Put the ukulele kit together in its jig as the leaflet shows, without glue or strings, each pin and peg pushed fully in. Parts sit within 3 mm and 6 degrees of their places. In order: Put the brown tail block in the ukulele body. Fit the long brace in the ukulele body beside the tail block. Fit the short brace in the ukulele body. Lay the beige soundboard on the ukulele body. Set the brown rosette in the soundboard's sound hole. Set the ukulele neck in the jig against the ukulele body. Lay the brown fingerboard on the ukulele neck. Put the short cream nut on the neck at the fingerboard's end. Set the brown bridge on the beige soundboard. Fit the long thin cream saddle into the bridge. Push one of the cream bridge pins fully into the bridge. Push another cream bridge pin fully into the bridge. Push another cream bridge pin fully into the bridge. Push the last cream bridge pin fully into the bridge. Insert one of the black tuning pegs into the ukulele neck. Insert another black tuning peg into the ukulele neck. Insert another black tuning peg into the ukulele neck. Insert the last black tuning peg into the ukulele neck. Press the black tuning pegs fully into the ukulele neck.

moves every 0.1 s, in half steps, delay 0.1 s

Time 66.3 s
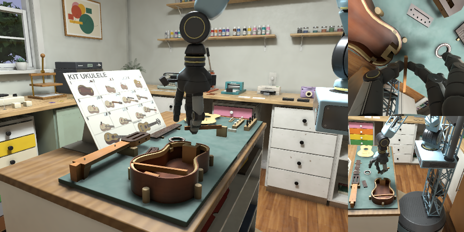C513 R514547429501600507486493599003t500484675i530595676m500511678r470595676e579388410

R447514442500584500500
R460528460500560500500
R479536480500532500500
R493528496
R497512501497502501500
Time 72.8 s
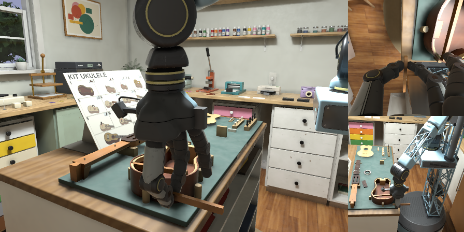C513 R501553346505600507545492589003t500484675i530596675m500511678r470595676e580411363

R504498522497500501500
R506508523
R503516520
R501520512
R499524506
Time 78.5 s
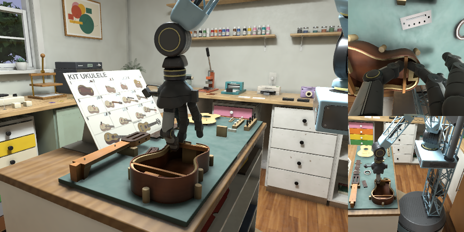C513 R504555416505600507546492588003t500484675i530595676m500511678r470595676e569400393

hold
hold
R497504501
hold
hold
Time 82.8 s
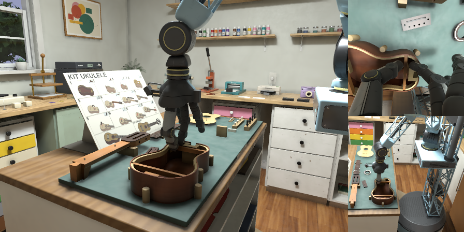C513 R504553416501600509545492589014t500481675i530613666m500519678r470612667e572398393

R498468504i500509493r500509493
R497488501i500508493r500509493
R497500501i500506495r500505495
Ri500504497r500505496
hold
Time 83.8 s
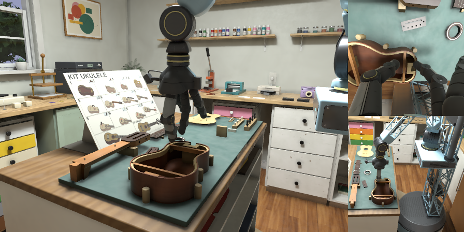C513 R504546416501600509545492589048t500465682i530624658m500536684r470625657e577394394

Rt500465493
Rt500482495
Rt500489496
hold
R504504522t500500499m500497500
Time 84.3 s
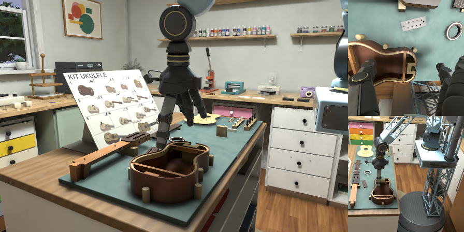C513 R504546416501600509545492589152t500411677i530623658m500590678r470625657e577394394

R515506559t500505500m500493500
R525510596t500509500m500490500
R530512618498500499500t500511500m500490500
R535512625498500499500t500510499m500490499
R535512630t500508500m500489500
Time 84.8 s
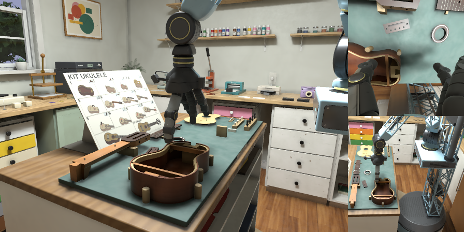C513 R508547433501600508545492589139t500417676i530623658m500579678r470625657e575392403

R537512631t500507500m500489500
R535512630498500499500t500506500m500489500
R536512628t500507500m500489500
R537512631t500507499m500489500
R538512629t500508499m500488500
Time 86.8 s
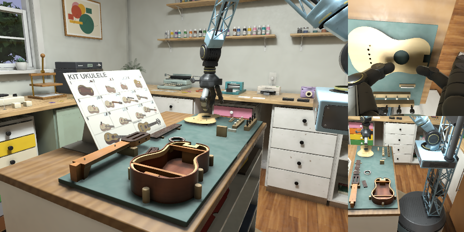C513 R545558563502600503546497589049t500461664i530620661m500534660r470623658e564408486

R503540515t500501497i500505495m500500501r500501500e510502516
R498520504t500500498i500503497m500501500e513488500
Rt500500498i500506494r500501499e517480493
R497502501t500500498
hold
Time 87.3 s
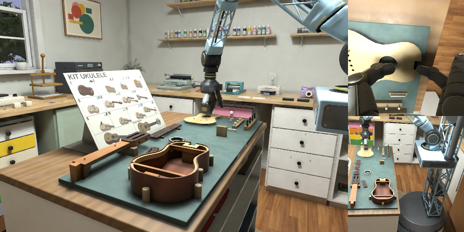C513 R547565569501600503545497589047t500463659i530618663m500534660r470625657e562413493

R499512502501502498500t500500499
R502526501
R503530499
hold
R499506502
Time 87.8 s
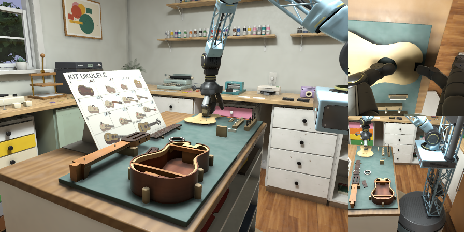C513 R547569569502600503546496589047t500463658i530619662m500534660r470624657e561415493

hold
hold
hold
Rt500501500m500498500
Rt500504500m500495500
hold
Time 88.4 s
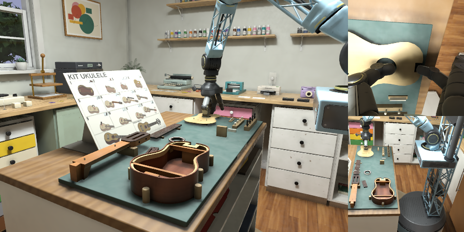C513 R547569569502600503546496589047t500463658i530619662m500534660r470624657e561415494

Rm500495500
Rt500504500m500495500
Rt500506500m500495500
Rm500495500
Rt500501499m500498499
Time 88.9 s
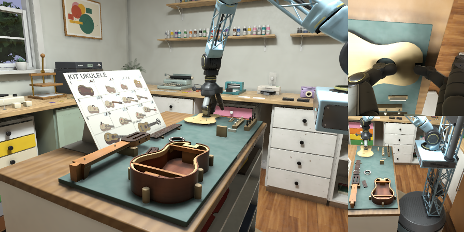C513 R547569569502600503546496589036t500468658i530619662m500527660r470624657e561415494

Rt500502498i500503497m500494497r500496503
R499506502i500501499r500493506
R498500499t500503499m500494498
R496480494i500501499r500495504
R493456483r500494505
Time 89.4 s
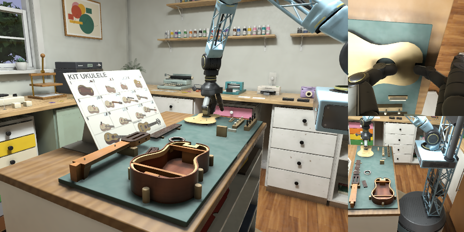C513 R547569568502600503546496589035t500469658i530617664m500527660r470619661e561415494

R484450447
R475460409
R468476383499500497500i500503498
R467486375
R467492375
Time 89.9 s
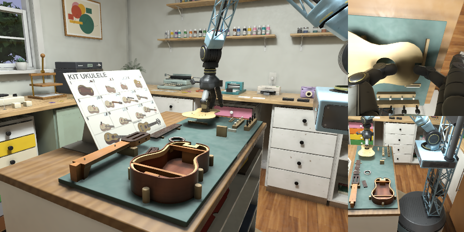C513 R543558552502600504546496589035t500469658i530615665m500527660r470613666e563404479

R465492375501500498500
R465492375
R466492373
R468494376
R467492375
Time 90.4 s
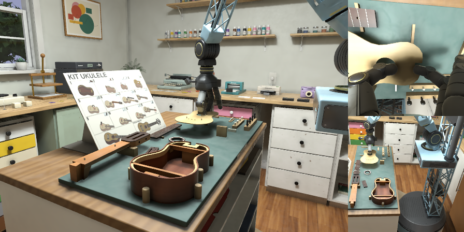C513 R536556519503600505546494589035t500469658i530618663m500527660r470613666e564396456

R465492375
R465492375
R467494375
R467492375
R467492375499500497500
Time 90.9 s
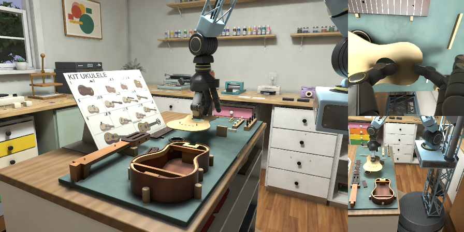C513 R528553487503600505546494589035t500469658i530618663m500527660r470613666e568391435

R467492375
R467494375
R467492375500498500500
R467492375
R467492375
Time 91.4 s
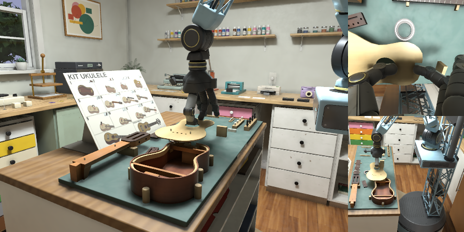C513 R521550454504600506546493589035t500469658i530618663m500527660r470613666e573390416

R467494375
R466496377
R470502386500500500500
R473510403
R482524437
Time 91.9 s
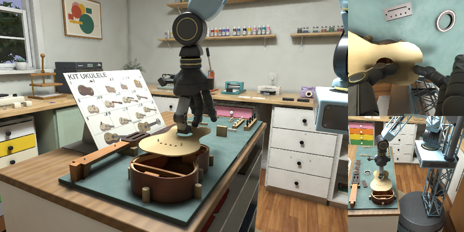C513 R514548422504600507546492589035t500469658i530618663m500527660r470613666e578391399

R489534470498500499500
R496528491
R496512498
hold
hold
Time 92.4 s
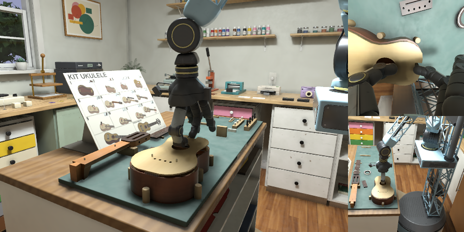C513 R512553413505600507546491589035t500469658i530618663m500527660r470613666e575395394

hold
R498506504499500502500
R498508504496500503500
R498510504
R498512504
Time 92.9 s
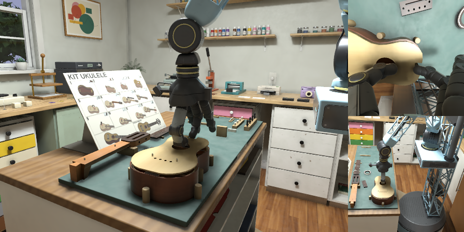C513 R512553413504600506546493589035t500469658i530618663m500527660r470613666e575395395

R498512499
R498510499
R497508501
R497508501
R496508498497500501500
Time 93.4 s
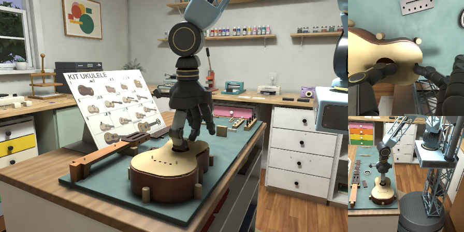C513 R512555413504600505546494589035t500469658i530618663m500527660r470613666e573396395

R496508500
R496506503497500501500
R499506502496500503500
R499508502
hold
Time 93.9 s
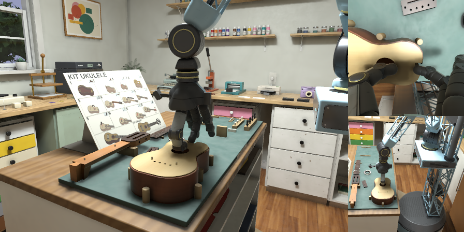C513 R511556413503600503546496589034t500469658i530618663m500527660r470613666e572396397

R497506501
R497504501
hold
hold
hold
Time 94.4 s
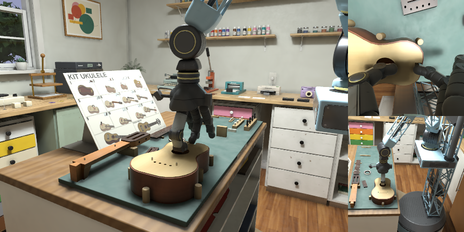C513 R511557413502600503546497589034t500469658i530618663m500527660r470613666e572396397

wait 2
Rt500502499m500497499
Rt500501500m500499500
Rt500499500m500501500
hold
Rt500498500m500502500
Rt500498500m500502500
Rt500496500m500503500
hold
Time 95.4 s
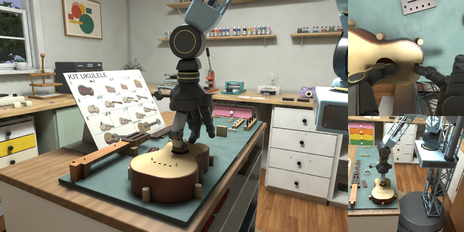C513 R511557413502600503546497589038t500467658i530618663m500528660r470613666e572396397

Rt500498500m500502500r500501499
Rt500501500i500504497m500502500r500506495
Rt500501500i500505495r500508493
Ri500505495r500509493
Ri500505496r500507495
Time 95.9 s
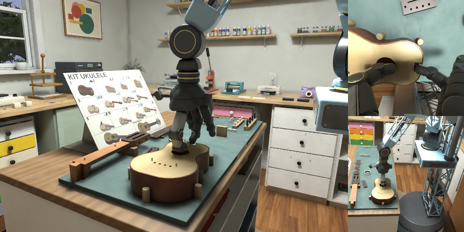C513 R511557413502600503546497589042t500466658i530619662m500531660r470619662e572396397

Ri500505496
Rr500501499
R497492501i500504496r500501499
R497472501r500502498
R499466502r500503497
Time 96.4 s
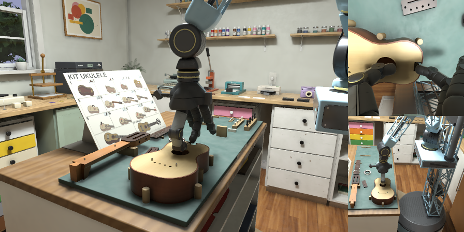C513 R511555413502600503546497589042t500466658i530623658m500532660r470622659e573395397

R499480502
hold
hold
hold
R491506540501494498500t500505500m500496500r500502498
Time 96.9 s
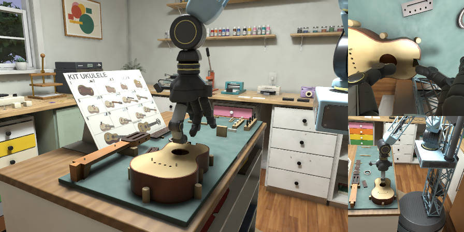C513 R511551413502600503546497589042t500466658i530625657m500532660r470622659e576393398

R483512581501486498500t500508500m500493500
R476516618503482499500t500511500m500490500
R476518631503480499500t500501499m500499499
R475520633503480499500t500502499i500497503m500496498r500501499
R475526633503480499500t500499500i500500501m500498500r500503497
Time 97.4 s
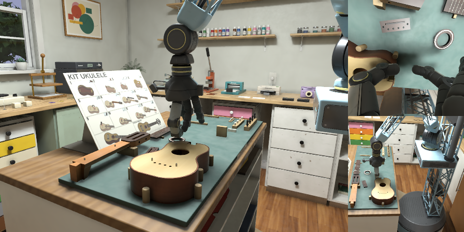C513 R507554437503600505533495594028t500473658i530625657m500525660r470621660e568395408

R477538621503482499500t500502500m500496500
R483552597503486499500t500504500i500501499m500496501
R486556558503492499500t500505500
R494552521502496501500
R498534504t500501499i500501499m500496498
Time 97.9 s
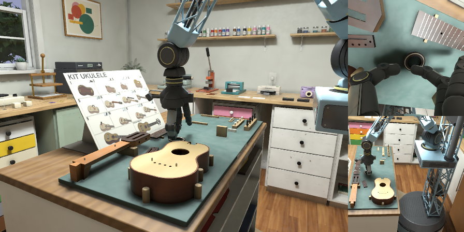C513 R502565460504600506521493598020t500476658i530622659m500520660r470620661e554402423

Rt500499500i500502498m500499500
Rt500499500m500499500
R498502499t500502499i500501499m500496499r500502498
Rt500502500i500504496m500501500r500505496
hold
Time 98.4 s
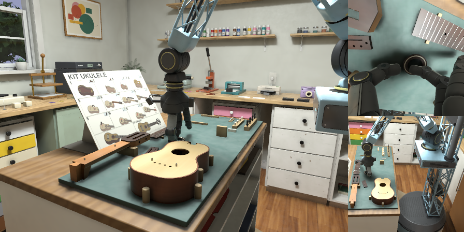C513 R502567460503600507521493598016t500477657i530621660m500517659r470620661e552404424

R499510502m500503501
R499526502r500504496
R499530502i500503497
R497520501502500501500
Rr500504496
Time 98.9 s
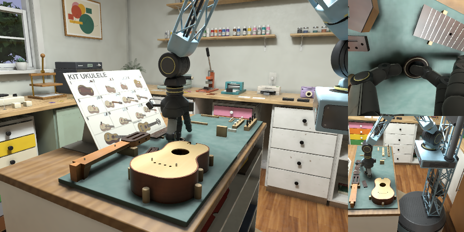C513 R503571460503600507521493598017t500479657i530621660m500519660r470622660e550406424

Ri500503497
Rt500499501
Rt500502501i500505496m500497500r500503497
Rt500504501m500495500
hold
Rt500504501m500495500
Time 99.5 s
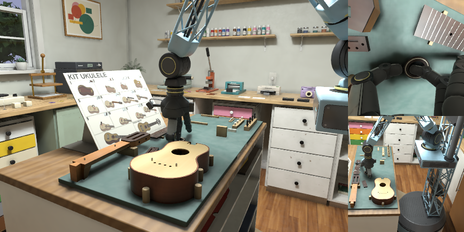C513 R502571460502600507521493597013t500480657i530621660m500517660r470621660e550406424

Rt500503501m500495500
Rt500503500m500495500
Rt500500501m500499500
Rt500500499i500501499m500497498r500503497
Rt500502498i500497502m500494496r500499500
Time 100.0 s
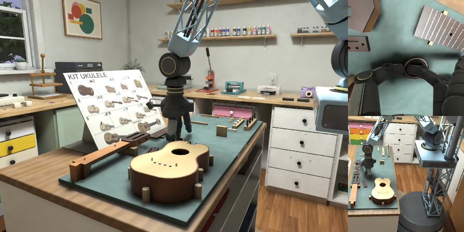C513 R502571460502600507521493597004t500484658i530623659m500512660r470621660e550406424

Rt500504497i500493506m500491494r500495504
R499490502i500491507m500492496r500493505
R499462502t500505498i500493505r500495504
R501438480500488500500i500494504r500497502
R505426446501466498500i500494504m500493497r500499500
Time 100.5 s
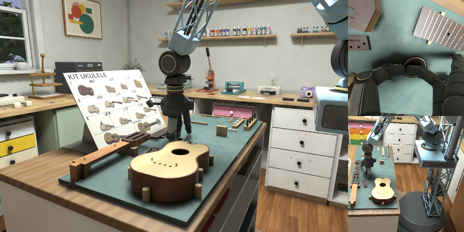C513 R503568460502600507521492597001t500485656i530613667m500509659r470610669e552404423

R510434409503444499500t500505499i500493504m500492496r500499501
R512452387503430499500i500493504r500496502
R516468376503424499500t500505498i500495503m500491495r500494504
R515476373503422499500i500494503r500496502
R516478371503422499500m500490494r500496502
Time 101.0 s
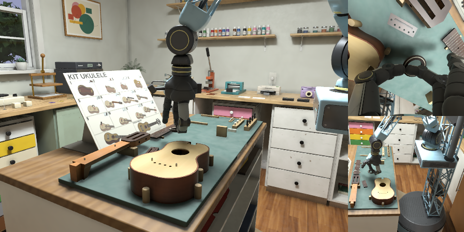C513 R506553438498600509473491596000t500486657i530604672m500510660r470606671e569392415

R515478373502422501500
R514484379502426501500i500496502r500496502
R513492390501432503500
R511508416499448502500i500497501r500496502
R504526453498470499500
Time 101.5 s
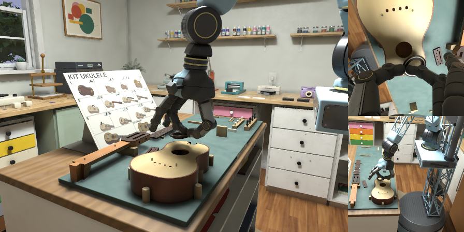C513 R511548406490599508419487558000t500486657i530598675m500510660r470601674e581387409

R500530482498486499500
R497520496i500499500r500498501
hold
hold
hold
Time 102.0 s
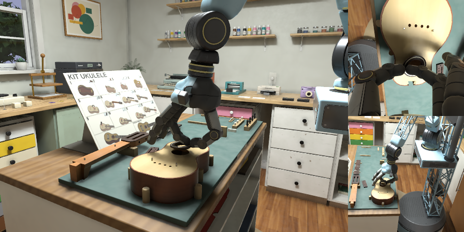C513 R512551399489599506411487545000t500486657i530595676m500510660r470597676e579388408

hold
hold
R496508503
R496512503502500501500
R496514503
R496514503503500499500
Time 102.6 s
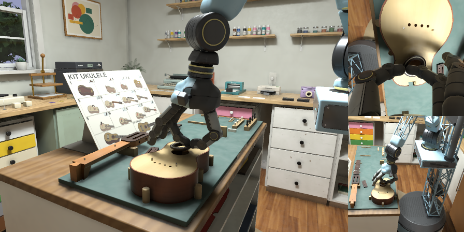C513 R511552400489599506412487545000t500486657i530595676m500510660r470597676e578389407

R496514503
R495512502499500497500
R495508502
R494506504500500500500
R494508504503500504500
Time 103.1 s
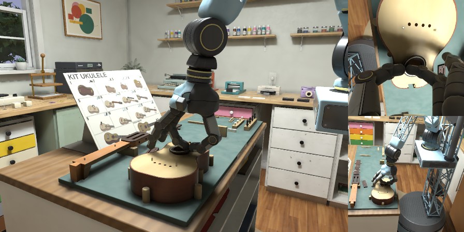C513 R511555400490599507412488545000t500486657i530595676m500510660r470597676e576390407

R497508501505500507500
R499508502504500509500
R500506500504500506500
R500506500502500505500
R499506502503500504500
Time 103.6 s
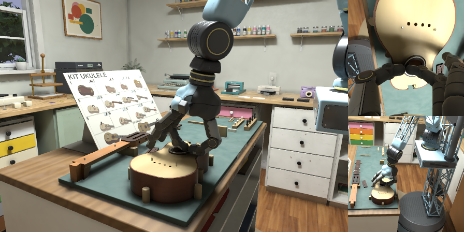C513 R511556400485598510412482545000t500486657i530595676m500510660r470597676e577391402

hold
R497504501
hold
hold
Rt500504498r500499500
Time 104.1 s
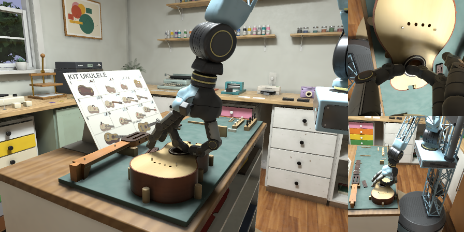C513 R511556400483598511413480544000t500486657i530595676m500510660r470597676e578391400

Rt500502499m500495497
Rt500499500m500500501r500501500
Rm500501500r500501500
hold
Rt500498500m500502500
Rt500497500m500503500
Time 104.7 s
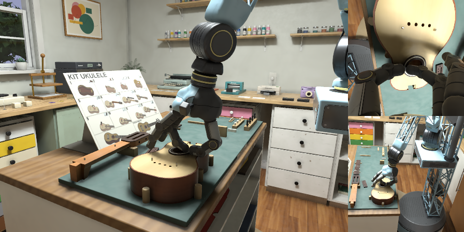C513 R511556400483598511413480544001t500485657i530595676m500510660r470597676e578391400

Rt500493500i500504498m500506500r500503498
Rt500493501i500515492m500506500r500514492
Rt500493501i500517491r500520487
Rt500494502i500521487r500520486
Rt500495502i500517488r500513490
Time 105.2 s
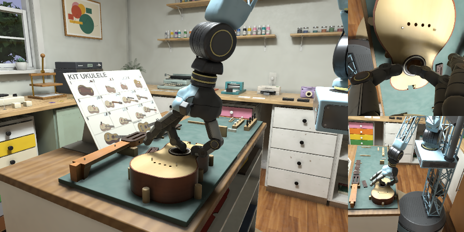C513 R511556400483598511413480544014t500480657i530609669m500517660r470612667e578391401

Ri500512491r500509493
Ri500507494r500506496
hold
Rt500497503r500501499
R499488502i500501499
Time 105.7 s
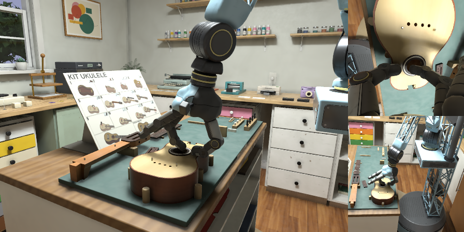C513 R511556400484598511413480544016t500478657i530624658m500517660r470624658e578391401

R499462502
R499444502t500501501r500503497
R499444502t500504499
R497462501
hold
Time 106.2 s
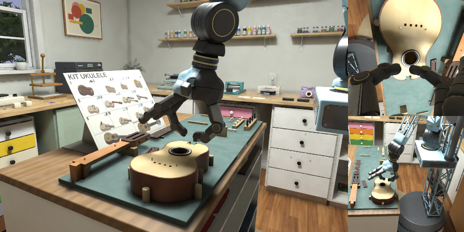C513 R511545400483598511413480544016t500478659i530624657m500517660r470622659e586386404

R496500503t500502499
hold
hold
Rt500497504i500498502m500504504r500502499
Rt500481515i500490508m500521515r500494505
Rt500454522i500478516m500547521r500482513
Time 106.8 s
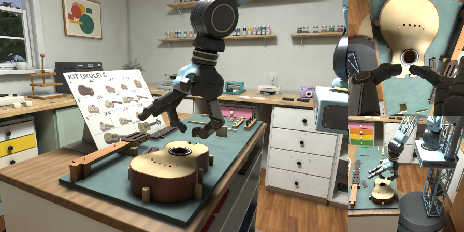C513 R511544400483598511413480544015t500480658i530624657m500518661r470622659e587385405

Rt500437515i500472518m500563514r500472517
Rt500447506i500475514r500474515
Rt500467498m500526498r500483508
Rt500483496m500513497
Rt500492497
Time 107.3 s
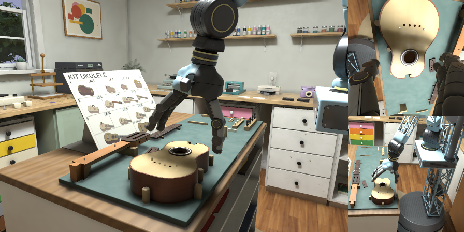C513 R511544400483598511413480544144t500415679i530593677m500583680r470594677e587385405

Rm500503498
R489504504500488500500t500501499i500496500m500497499r500496500
R477506506498466499500t500506499i500492500m500492500r500493500
R466506510499452497500t500509500i500490500m500491500r500490500
R462506512499446497500t500510500i500490500m500490500r500490500
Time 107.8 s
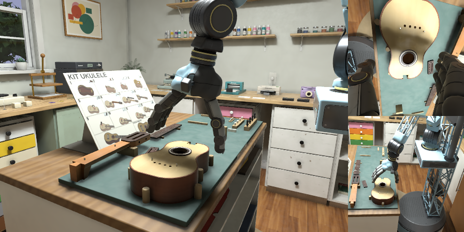C513 R509544400482598509408480535150t500411676i530587679m500585678r470586678e585385407

R463506511497446496500t500509500i500490500m500489500r500489500
R461506511497446496500t500508500i500489500m500489500r500489500
R460508513499444497500t500507499i500490499m500489499r500489499
R461508511500442496500t500506499i500489499m500489499r500489499
R461508511500440496500t500507499i500489500m500489500r500489500
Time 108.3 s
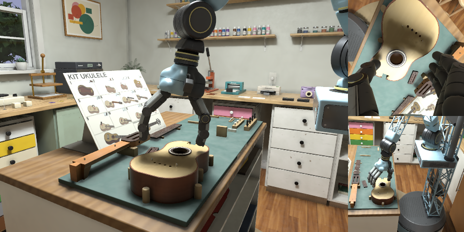C513 R499545402483599500402483488121t500424677i530570678m500568678r470570678e576387421

R455508513499436497500t500507499i500489500m500489500r500489500
R452508511499432497500t500509500i500489501m500488501r500489501
R449508512500426496500t500509500i500489500m500488500r500488500
R446508513500422496500t500510500i500488500m500488500r500488500
R444510514500418496500t500510500i500488500m500488500r500488500
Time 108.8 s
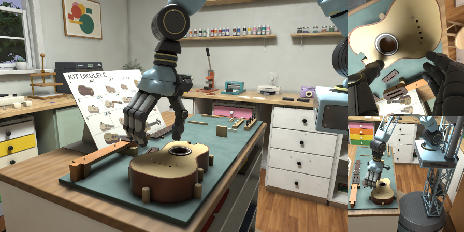C513 R489546404489599493425487435094t500434676i530554678m500552678r470553678e565393436

R442510513502416496500t500511500i500488500m500489500r500489500
R440510512504414497500t500511500i500495500m500495500r500495500e468532537
R440510512504414497500t500510500i500495500m500496500r500495500
R443510511503414499500t500511500i500496500r500497500
R442512513503416499500t500511500r500497500
